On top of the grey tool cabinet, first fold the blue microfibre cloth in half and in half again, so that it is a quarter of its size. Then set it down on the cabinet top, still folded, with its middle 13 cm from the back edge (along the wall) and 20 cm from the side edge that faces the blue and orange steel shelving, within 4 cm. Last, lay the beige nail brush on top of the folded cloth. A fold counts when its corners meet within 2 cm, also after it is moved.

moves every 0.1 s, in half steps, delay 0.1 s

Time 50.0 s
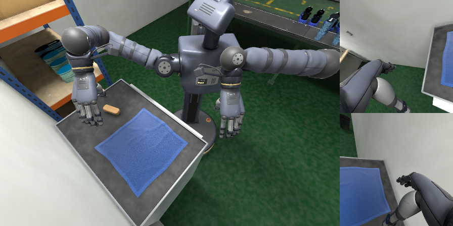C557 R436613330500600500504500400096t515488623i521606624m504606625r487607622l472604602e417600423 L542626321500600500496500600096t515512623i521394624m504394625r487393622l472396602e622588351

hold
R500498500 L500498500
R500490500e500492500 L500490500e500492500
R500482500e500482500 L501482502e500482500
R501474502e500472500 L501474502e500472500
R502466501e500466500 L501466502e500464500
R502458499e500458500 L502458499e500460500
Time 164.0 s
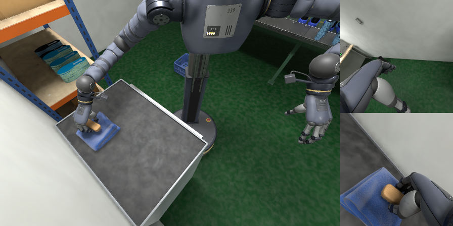C557 R399670343501600500457501410028t515524624i521567626m504567626r487567622l472566609e436621440 L613631316500600500496500600096t515512623i521394624m504394625r487393622l472396602e679566384

Rt499526492
hold
hold
R501498502t499513497i500493498m500496499r500498500l500499500
R500498500t500501500i500500501m500499500r500499500l500500501
R500496500t500499500i500502500m500502500r500502500l500502500
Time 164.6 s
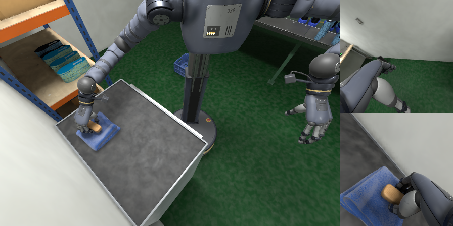C557 R399671343501600500457500410029t515523624i521568626m504567626r487567622l472566609e436622440 L613631316500600500496500600096t515512623i521394624m504394625r487393622l472396602e679566384

R500496500t500498500i500503500m500503500r500503500l500503500
R500492500t500497499i500504499m500504499r500504500l500505499
R500486500t500493500i500508500m500508500r500508500l500511500
R500476500t500485500i500514500m500515500r501512500l500518500
R500468500t499485500i500516500m500517500r501514500l500519499
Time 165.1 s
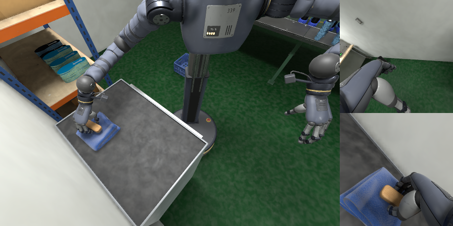C557 R399669343501600500457500410043t516517624i521575626m503574626r487574622l472575610e436622440 L613631316500600500496500600096t515512623i521394624m504394625r487393622l472396602e679566384

R500458500r500513499
R502448501t500496500
R509434510t500499500
R520426521500500500500
R535432538
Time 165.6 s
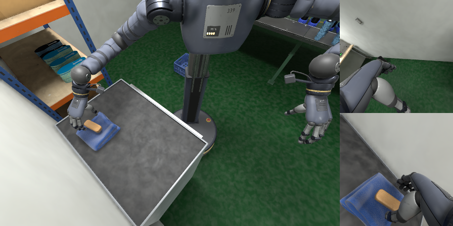C557 R400655344500600500457500410070t515504624i521589626m503589625r487589621l472591608e433618441 L613631316500600500496500600096t515512623i521394624m504394625r487393622l472396602e679566384

R548448553
R550464555
R544476548
R535484536
R526490526
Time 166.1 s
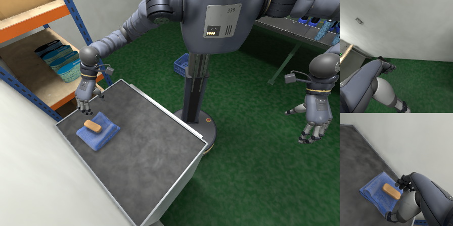C557 R412644357500600499457499410070t515504624i521589626m503589625r487589621l472591608e439617453 L613631316500600500496500600096t515512623i521394624m504394625r487393622l472396602e679566384

R512494513
hold
hold
hold
hold
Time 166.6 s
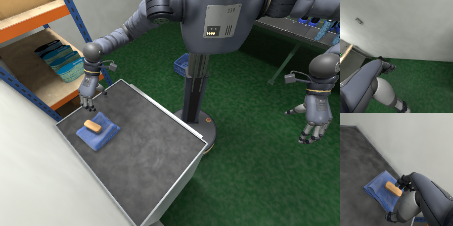C557 R415643359501600500457500410070t515504624i521589626m503589625r487589621l472591608e442617456 L613631316500600500496500600096t515512623i521394624m504394625r487393622l472396602e679566384

hold
hold
hold
hold
hold
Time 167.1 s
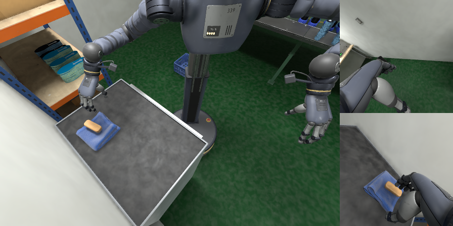C557 R415643359501600500457500410070t515504624i521589626m503589625r487589621l472591608e442617456 L613631316500600500496500600096t515512623i521394624m504394625r487393622l472396602e679566384

hold
hold
hold
hold
hold
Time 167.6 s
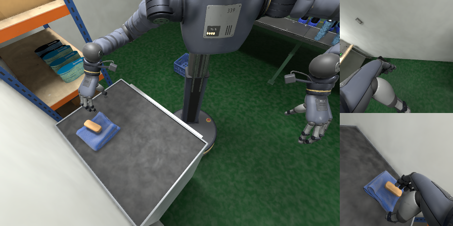C557 R415643359501600500457500410070t515504624i521589626m503589625r487589621l472591608e442617456 L613631316500600500496500600096t515512623i521394624m504394625r487393622l472396602e679566384

done
